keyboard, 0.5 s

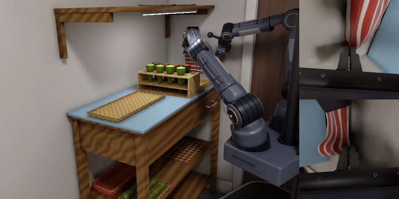R 398 276 1677, -3 68 73, 41 -66 63, 2. L 236 275 1780, 2 63 78, -39 72 -58, 2. Base. Camera 412, -1 30 95, 100 2 0

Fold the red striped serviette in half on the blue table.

R> x2 L> x2
